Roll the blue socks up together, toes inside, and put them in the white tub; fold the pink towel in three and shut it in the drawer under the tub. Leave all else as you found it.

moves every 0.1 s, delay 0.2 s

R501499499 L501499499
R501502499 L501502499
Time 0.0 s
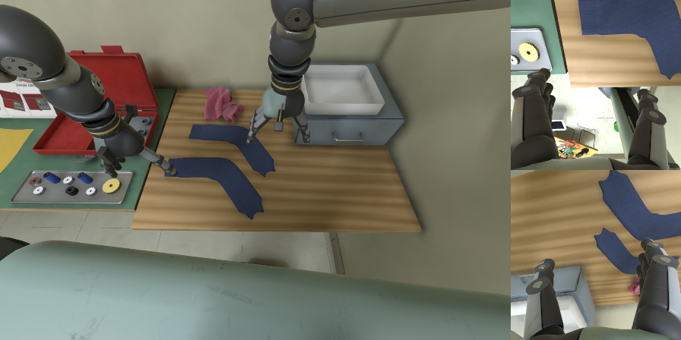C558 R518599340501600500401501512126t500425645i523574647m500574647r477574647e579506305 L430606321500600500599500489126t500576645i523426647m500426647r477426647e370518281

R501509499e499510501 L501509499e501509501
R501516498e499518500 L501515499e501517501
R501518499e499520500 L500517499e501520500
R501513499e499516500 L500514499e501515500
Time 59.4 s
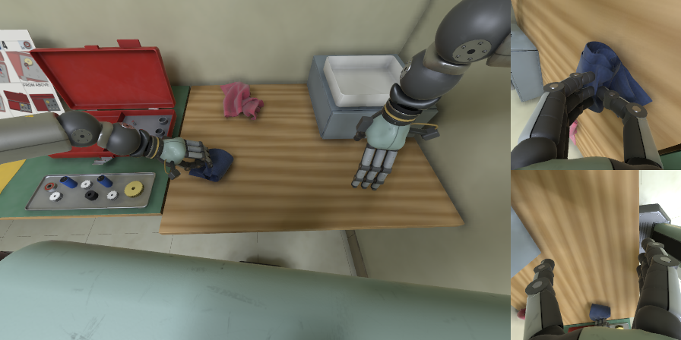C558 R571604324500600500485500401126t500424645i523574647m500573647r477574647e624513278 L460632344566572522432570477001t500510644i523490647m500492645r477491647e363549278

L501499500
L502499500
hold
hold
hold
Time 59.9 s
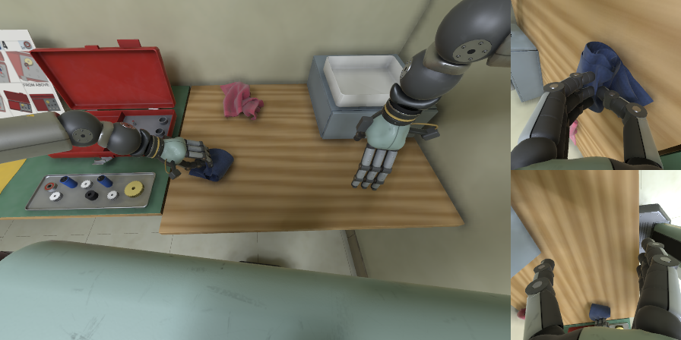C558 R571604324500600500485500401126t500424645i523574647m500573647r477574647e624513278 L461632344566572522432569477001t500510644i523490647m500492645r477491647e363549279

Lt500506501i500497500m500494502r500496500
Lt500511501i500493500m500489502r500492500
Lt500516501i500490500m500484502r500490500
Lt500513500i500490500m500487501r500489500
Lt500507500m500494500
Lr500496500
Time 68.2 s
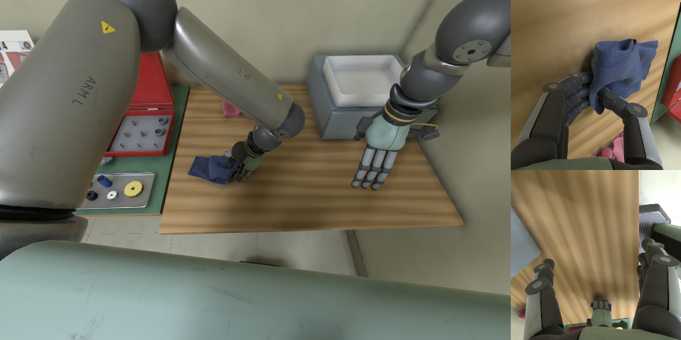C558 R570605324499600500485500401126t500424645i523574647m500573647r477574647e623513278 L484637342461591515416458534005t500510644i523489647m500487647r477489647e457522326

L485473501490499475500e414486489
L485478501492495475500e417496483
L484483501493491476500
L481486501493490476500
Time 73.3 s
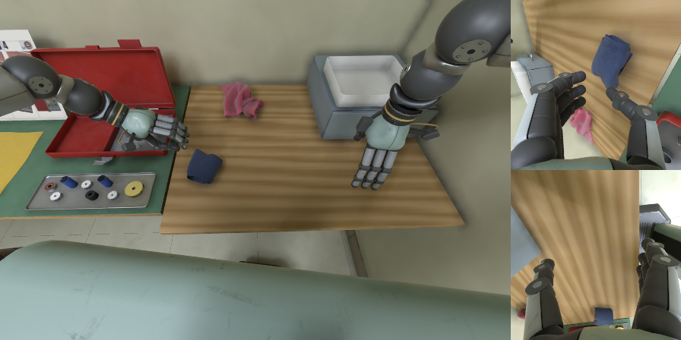C558 R571604325500600500485500401126t500424645i523574647m500573647r477574647e624513278 L445613347569572503428569497031t500525645i523477646m500477647r477477647e362544277

L495503504 B536533542
B538535544
B536532541
B528525533
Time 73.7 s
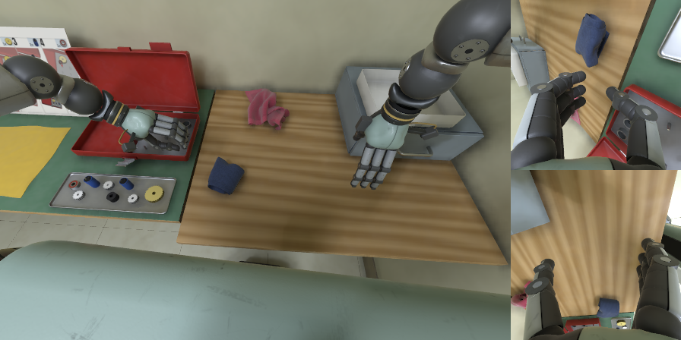C558 R571605325500600500485500401126t500424645i523574647m500573647r477574647e624513278 L444614347569572503428570497030t500525645i523477646m500477647r477477647e362544276

B516515520
hold
hold
hold
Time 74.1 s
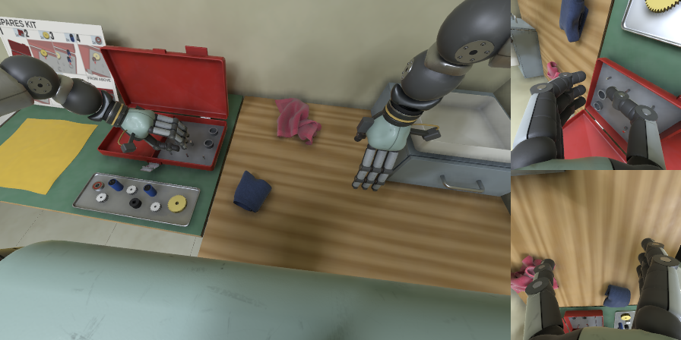C558 R572604323500600500485500401126t500424645i523574647m500573647r477574647e626513276 L445613346570572503428570497030t500525645i523477646m500477647r477477647e363544274

hold
hold
hold
hold
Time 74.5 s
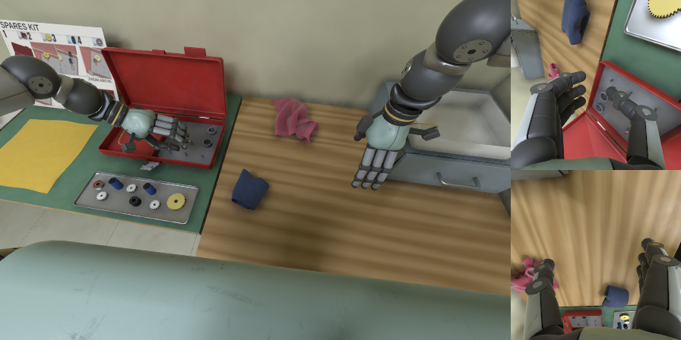C558 R571604325499600500485500401126t500424645i523574647m500573647r477574647e624513278 L444613347569572503428569497030t500525645i523477646m500477647r477477647e361544277

hold
hold
hold
R478502498500490500500t500503500i500497500m500498500r500497500
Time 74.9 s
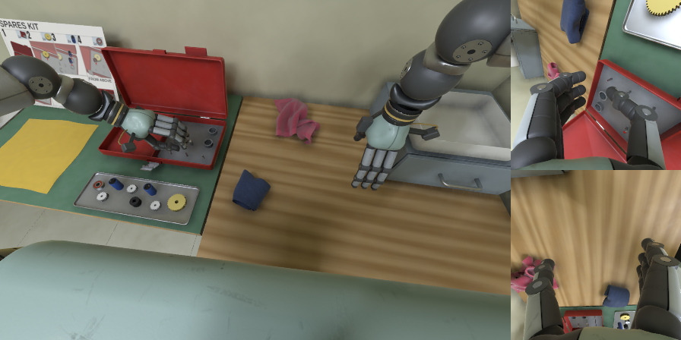C558 R571604324500600500485500401126t500424645i523574647m500573647r477574647e624513278 L445613347569572503428570497030t500525645i523477646m500477647r477477647e362544276

R455505496500479500500t500505500i500495500m500496500r500495500
R446506495500475500500t500505500i500495500
R447505495500475500500t500504500i500496500m500496500r500496500e462492530
R448506495500476500500t500504500i500496500m500496500r500496500e460493529
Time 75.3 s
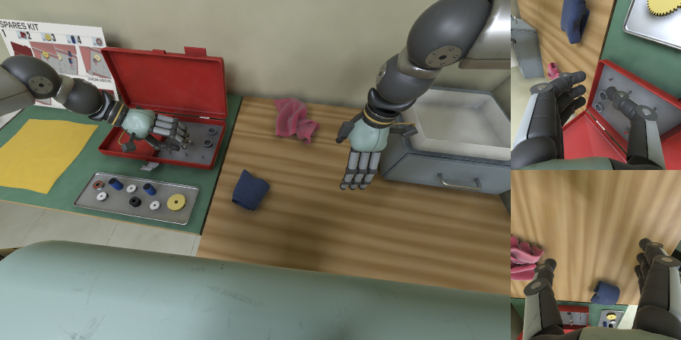C558 R558606324500600500505500400125t500428645i523570647m500570647r477570647e619511284 L445613347569572503428569497030t500525645i523477646m500477647r477477647e362544276

R450508495500476501500e459497527
R452510495500474501500t500503501m500499500r500499500
R454511495500473501500t500514503i500493501m500494501r500493501
R455513495500473501500t500501499i500500499m500499499r500499499
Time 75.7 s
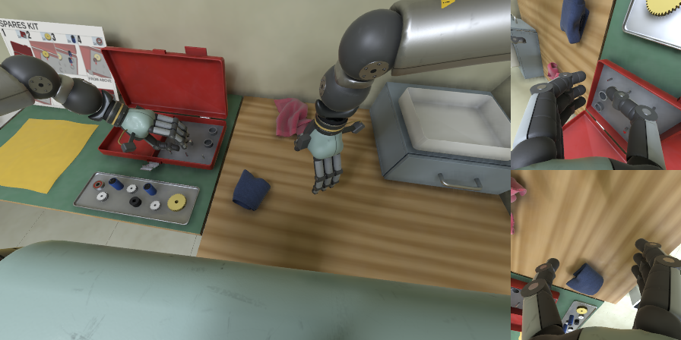C558 R533610322500600500546499411116t500433645i523565647m500566647r477566647e597508299 L445613347569572503428570497030t500525645i523477646m500477647r477477647e362544276

R456514496501473501500t500507501i500496501m500497501r500496501
R457515495501472500500t500494498i500503499m500502499r500503499
R460515496500473500500
R466517496500475501500e464508510
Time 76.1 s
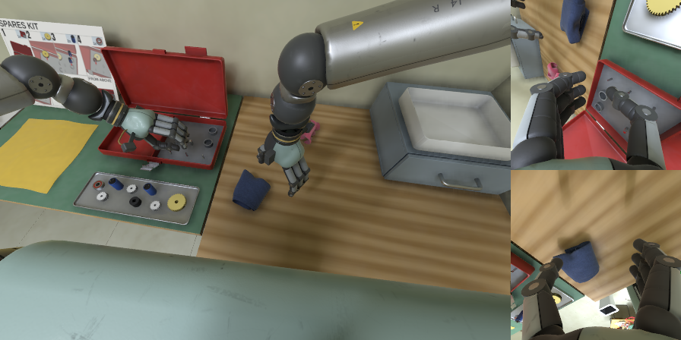C558 R514616321501600500579500438108t500438646i523562647m500563648r477562647e578511308 L445613347569572503428570497030t500525645i523477646m500477647r477477647e362544276

R473519497501479501500t500498499e469508507
R482521497501488501500i500501500e476510506
R488523498e483516507
R495523499
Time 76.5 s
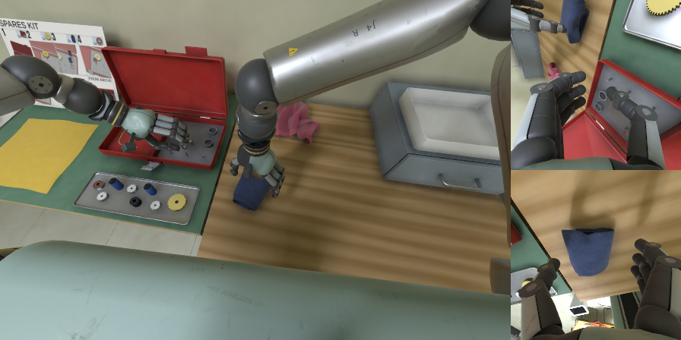C558 R501625320500600500593500464113t500434645i523565646m500565647r477565647e564515311 L445613347569572503428570497030t500525645i523477646m500477647r477477647e362544276

R499524499
R501525498
R501523499
R501514499
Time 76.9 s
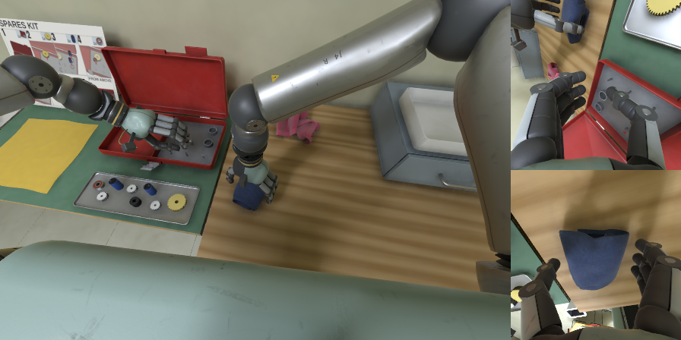C558 R499634320500600500593500465113t500434645i523565646m500565647r477565647e561521314 L445613347569572503428570497030t500525645i523477646m500477647r477477647e362544276

R501504499500500500500
hold
hold
hold
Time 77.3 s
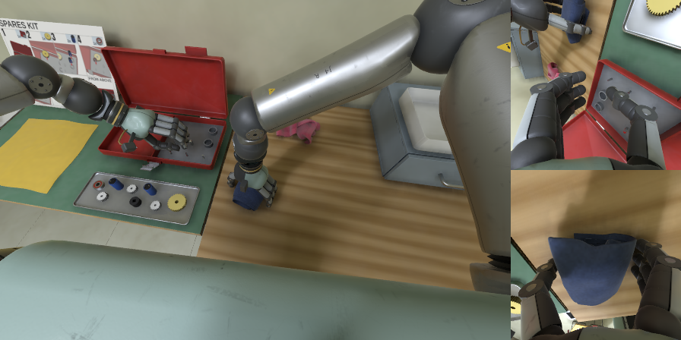C558 R499640320500600500593500464113t500434645i523565646m500565647r477565647e560525315 L445613347569572503428570497030t500525645i523477646m500477647r477477647e362544276

hold
R502499499
hold
R502500499
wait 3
Rt500513501i500487501m500488501r500487501
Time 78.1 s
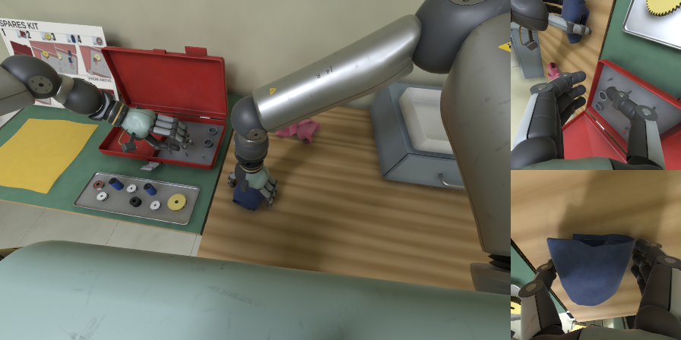C558 R500640320500600500593500464113t500434645i523565646m500565647r477565647e561525315 L445613347569572503428570497030t500525645i523477646m500477647r477477647e362544276

Rt500530504i500480503m500480503r500480503
Rt500531503i500480502m500480502r500480502
Rt500531501i500480501m500480501r500480501
Rt500522498i500480499m500480499r500480499
Rt500516497i500481498m500481498r500481498
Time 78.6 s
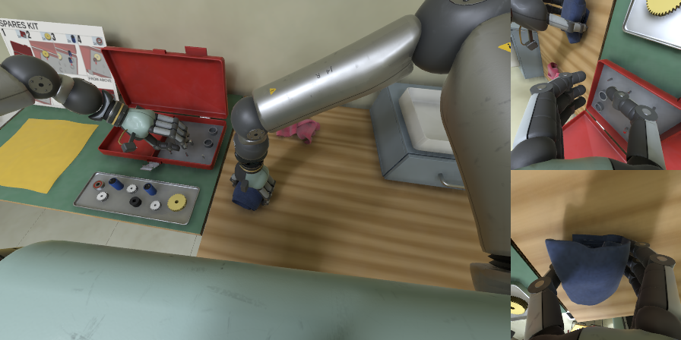C558 R500640320500600500593500464063t500462649i523544649m500543649r477543649e561525315 L445613347569572503428570497030t500525645i523477646m500477647r477477647e362544276

Rt500510497i500483498m500482498r500483498
Ri500488499
Rm500493499
hold
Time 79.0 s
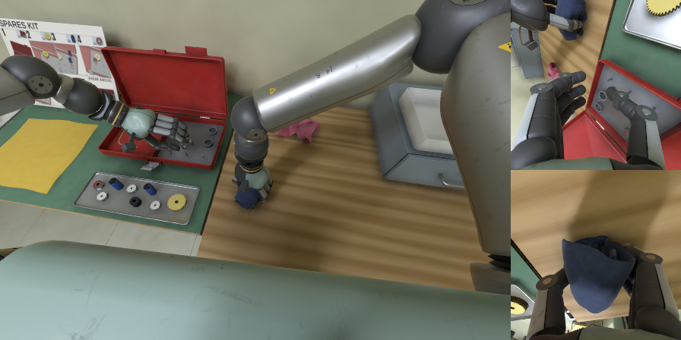C558 R500640320500600500593500464031t500476646i523525647m500524648r477524647e561525315 L445613347569572503428570497030t500525645i523477646m500477647r477477647e362544276

hold
hold
R501478499
R502457499
R507452500500502500500
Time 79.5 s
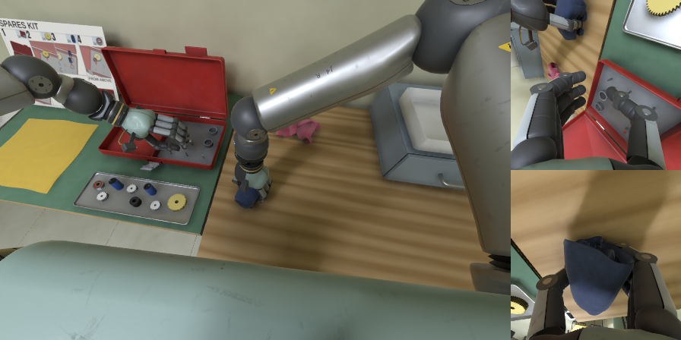C558 R500639320500600500593500464027t500477646i523520647m500521647r477521647e561525315 L445613347569572503428570497030t500525645i523477646m500477647r477477647e362544276

R514455502500504500500
R522458505500506500500e524473486
R528461507500509500500e528475484
R531463507499510500500
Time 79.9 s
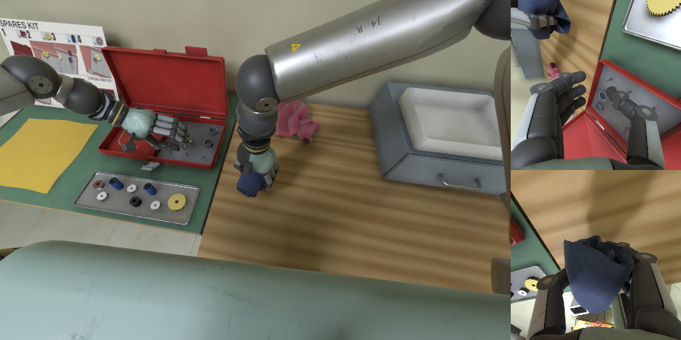C558 R505616322500600500591500459025t500478646i523520647m500520647r477521647e571510309 L445613347570572503428570497030t500525645i523477646m500477647r477477647e362544276

R533463507499510500500
R533462508500510499500
R531465507500509499500
R518479503500506500500
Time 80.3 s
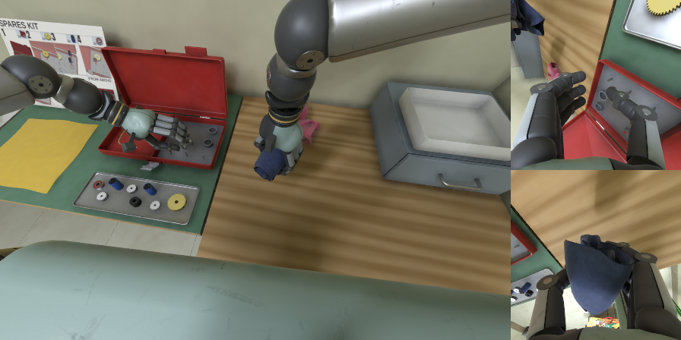C558 R519600325500600500584500446025t500478646i523520647m500520647r477521647e585501300 L445613347569572503428570497030t500525645i523477646m500477647r477477647e362544276

R506493501
hold
hold
hold
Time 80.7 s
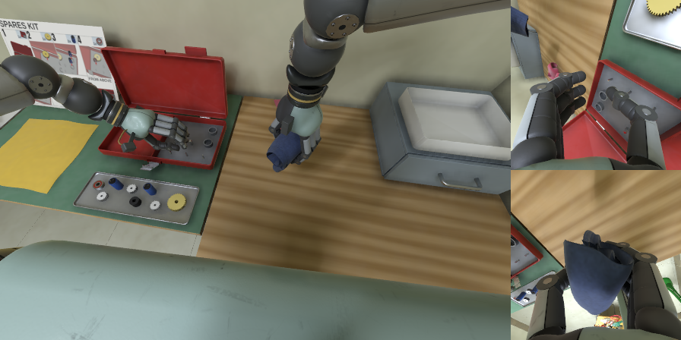C558 R523595326500600500581500441025t500478646i523520647m500520647r477521647e589499297 L445613347570572503428570497030t500525645i523477646m500477647r477477647e362544276

R502499498
hold
hold
hold
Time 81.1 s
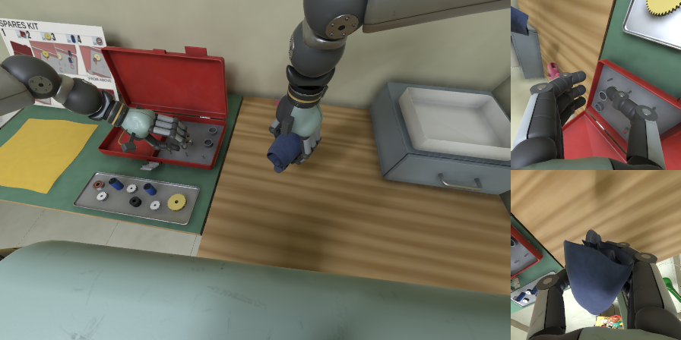C558 R524595326500600500581500441025t500478646i523520647m500520647r477521647e589499297 L445613347569572503428570497030t500525645i523477646m500477647r477477647e362544276

hold
hold
hold
hold
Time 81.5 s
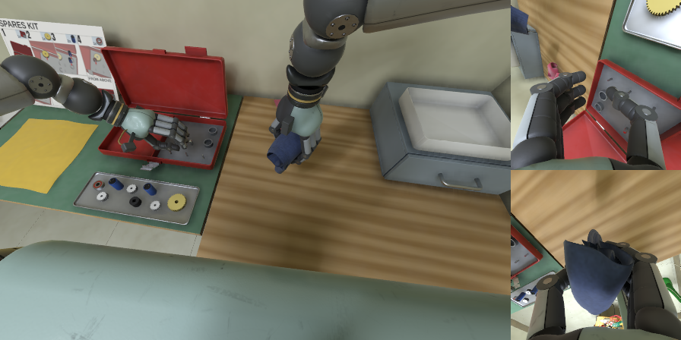C558 R524595326500600500581500441025t500478646i523520647m500520647r477521647e589499297 L445613347569572503428570497030t500525645i523477646m500477647r477477647e362544276

hold
hold
hold
hold
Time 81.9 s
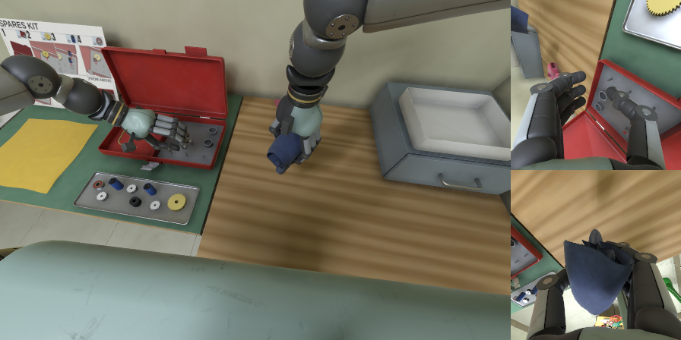C558 R524595326500600500581500441025t500478646i523520647m500520647r477521647e589499297 L445613347569572503428570497030t500525645i523477646m500477647r477477647e362544276

hold
hold
hold
hold
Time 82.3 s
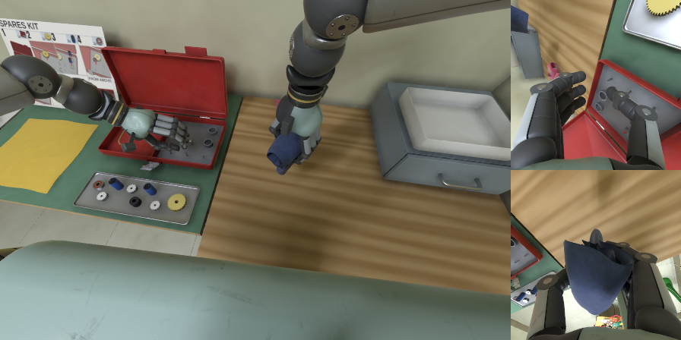C558 R524595326500600500581500441025t500478646i523520647m500520647r477521647e589499297 L445613347569572503428570497030t500525645i523477646m500477647r477477647e362544276

hold
hold
hold
hold
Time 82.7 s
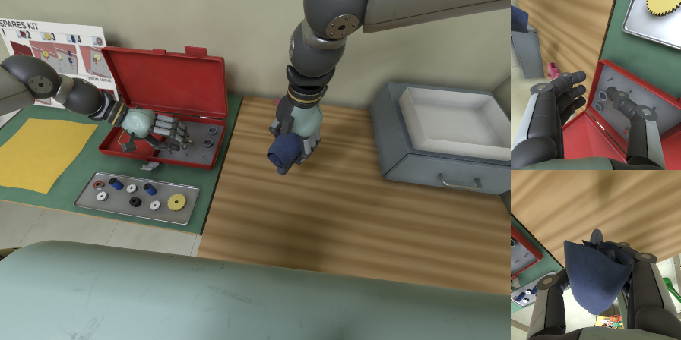C558 R524595326500600500581500441025t500478646i523520647m500520647r477521647e589499297 L445613347569572503428570497030t500525645i523477646m500477647r477477647e362544276

hold
hold
hold
hold
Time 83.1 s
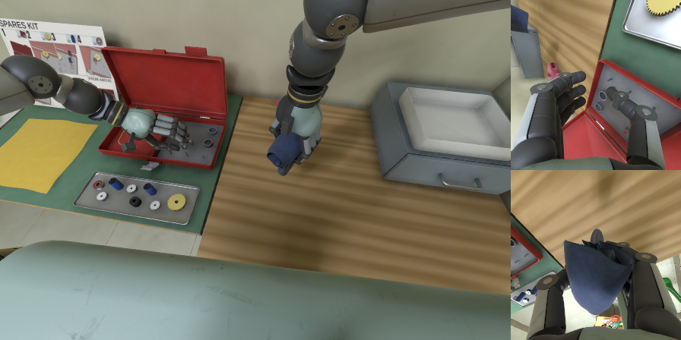C558 R524595326500600500581500441025t500478646i523520647m500520647r477521647e589499297 L445613347569572503428570497030t500525645i523477646m500477647r477477647e362544276

hold
hold
hold
hold
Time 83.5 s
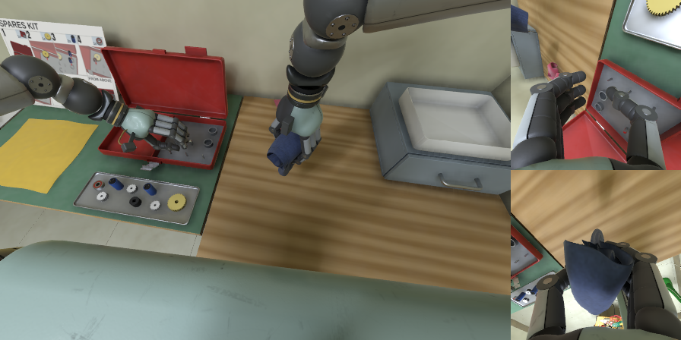C558 R524595326500600500581500441025t500478646i523520647m500520647r477521647e589499297 L445613347569572503428570497030t500525645i523477646m500477647r477477647e362544276

hold
hold
hold
hold
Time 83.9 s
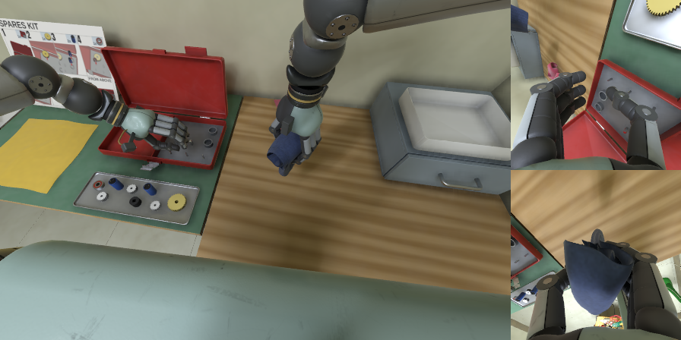C558 R524595326500600500581500441025t500478646i523520647m500520647r477521647e589499297 L445613347569572503428570497030t500525645i523477646m500477647r477477647e362544276

hold
hold
hold
hold
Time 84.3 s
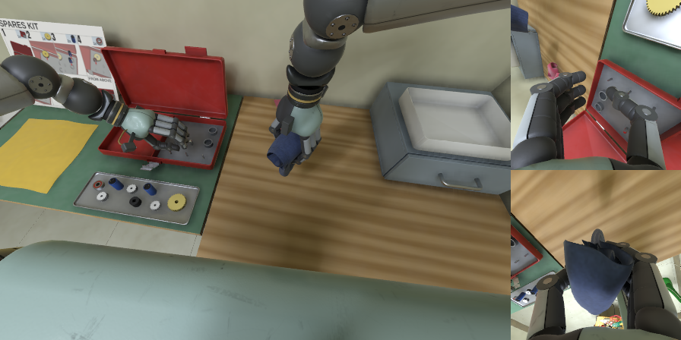C558 R524595326500600500581500441025t500478646i523520647m500520647r477521647e589499297 L445613347569572503428570497030t500525645i523477646m500477647r477477647e362544276

hold
hold
hold
hold
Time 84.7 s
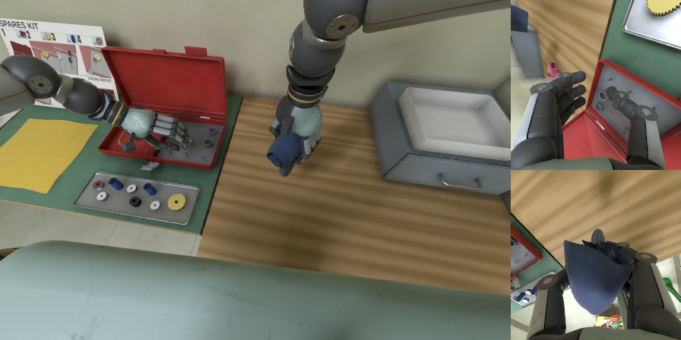C558 R524595326500600500581500441025t500478646i523520647m500520647r477521647e589499297 L445613347569572503428570497030t500525645i523477646m500477647r477477647e362544276

hold
hold
hold
hold
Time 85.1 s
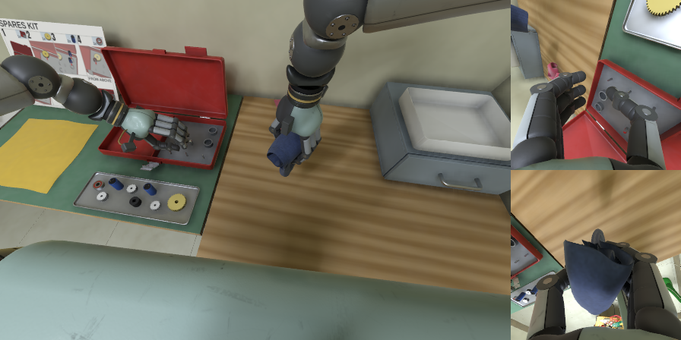C558 R524595326500600500581500441025t500478646i523520647m500520647r477521647e589499297 L445613347569572503428570497030t500525645i523477646m500477647r477477647e362544276

hold
hold
hold
hold
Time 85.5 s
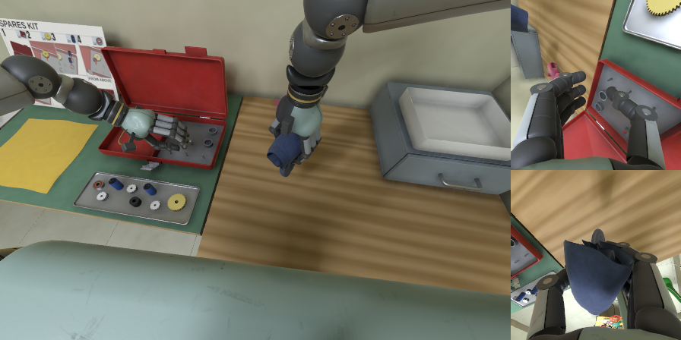C558 R524595326500600500581500441025t500478646i523520647m500520647r477521647e589499297 L445613347569572503428570497030t500525645i523477646m500477647r477477647e362544276

hold
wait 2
R504498500 L502499499
R522494503500504500500 L506497499499499503500
R542489507500508500500e529496483 L510496498499498506500
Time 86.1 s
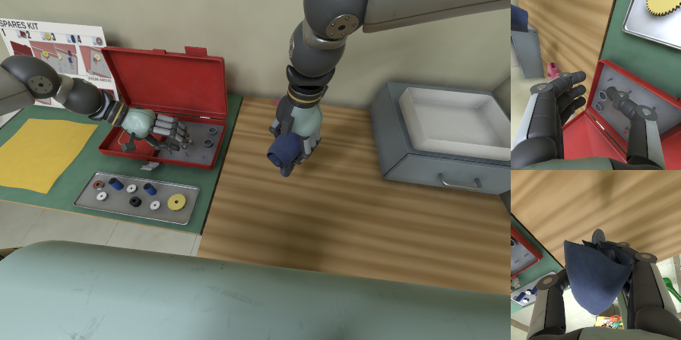C558 R524595326500600500581500441025t500478646i523520647m500520647r477521647e589499297 L445613347569572503428570497030t500525645i523477646m500477647r477477647e362544276

R552486509500509500500 L513495498499497508500
R553486509500509500500 L513494498499497508500
R552486509500509499500e526495476 L512494499499497507500
R551486509500509499500e519490474 L511495499499497507500
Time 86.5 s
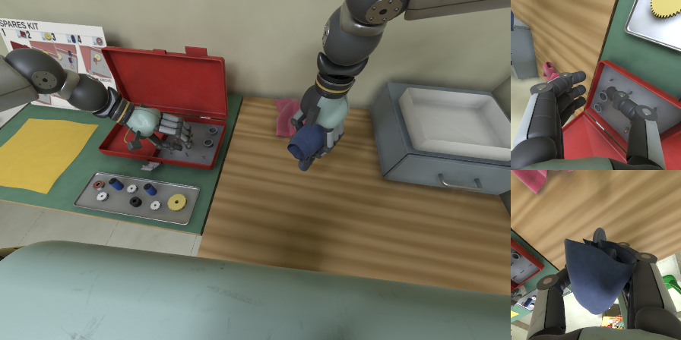C558 R538591329500600500575500434025t500478646i523520647m500520647r477521647e600498291 L448612347564577504423564494030t500525645i523477646m500477647r477477647e363543279

R550485509500509499500e519493477 L511496498498498507500
R551485509500509500500e518499481 L512495498498498507500
R552487510500510500500e516501484 L513495499499497507500
R552488510500510499500 L513495499499497507500
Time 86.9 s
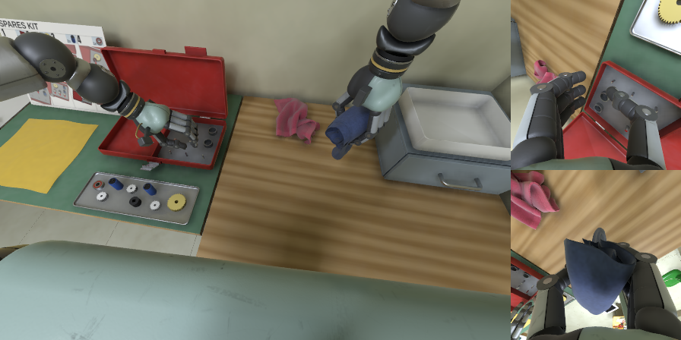C558 R563584334500600500564500423025t500478646i523520647m500520647r477521647e613496278 L454610347554584504417554489030t500525645i523477646m500477647r477477647e367538286

R550489511501509499500 L512495499499497507500
R549491513501509499500 L511496498499498508500
R549493514502509498500 L511495499499498508500
R550495515504509497500 L511495499499497507500
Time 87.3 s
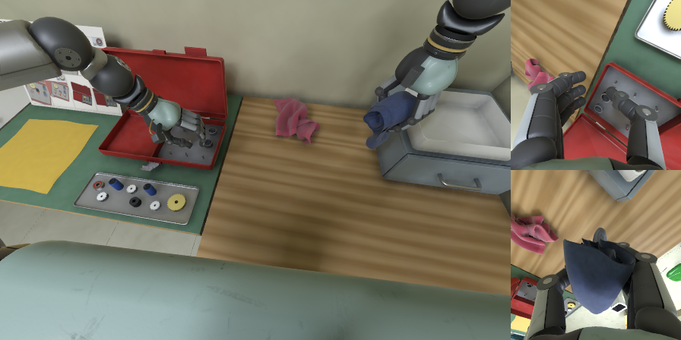C558 R583580338499600500554500416025t500478646i523520647m500520647r477521647e617497273 L458609347546589505413546484030t500525645i523477646m500477647r477477647e370535291

R549498517505509497500e505504497 L511495499499497507500
R549499518505509497500e503504500 L512495498499497507500
R549500519506508497500e502505503 L512495499499497507500
R548501520506508497500e502508506 L511496499499497507500
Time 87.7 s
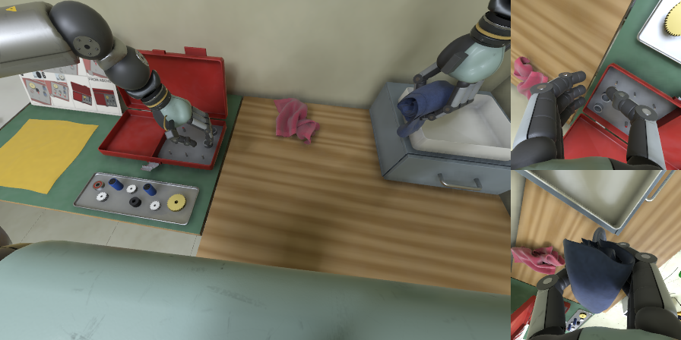C558 R604578345502600504542503409025t500478646i523520647m500520647r477521647e620499270 L463607346535593505409536480030t500525645i523477646m500477647r477477647e377530299

R548501520505509497500e501511510 L511496499498497507500
R548501519505509498500 L511495499498497507500
R546503519505509498500 L511495499499498507500
R544506517505508497500 L511496498499498507500
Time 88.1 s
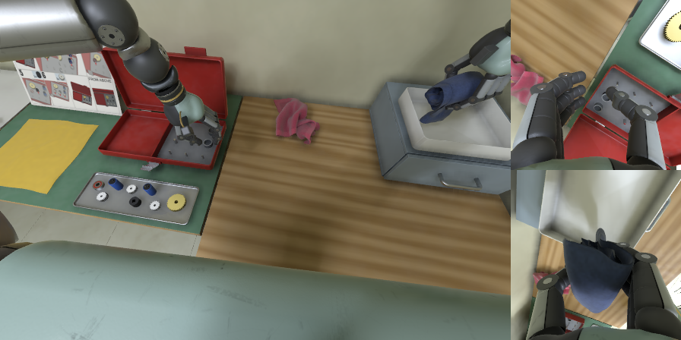C558 R626579354507599511530509405025t500478646i523520647m500520647r477521647e622502272 L468606346525597504406525475030t500525645i523477646m500477647r477477647e386525306

R535519511504505497500 L512496498498497507500e528484514
R525532505502503499500e510525507 L511495499498497507500e529481512
R517538497e515529502 L511495499499498507500e530482510
R511537491e517527495 L511496499499498507500e530484509
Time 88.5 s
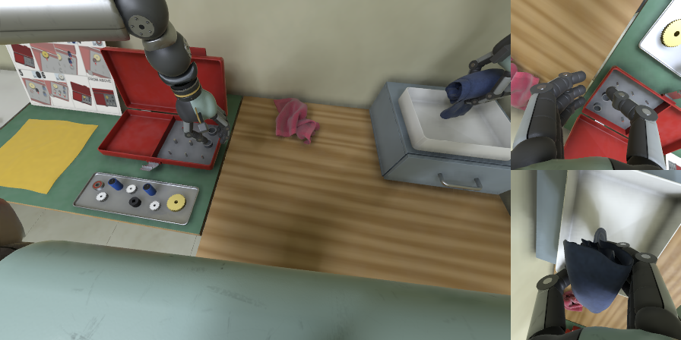C558 R646585362511598516519514403025t500478646i523520647m500520647r477520647e624511277 L473604346513599502405513470030t500525645i523477646m500477647r477477647e399517313

R505532487501500499500e517524490 L510496499499497507500e531486509
R502526486 L509495499499497506500e529487507
R500515490 L505497498499498504500
hold
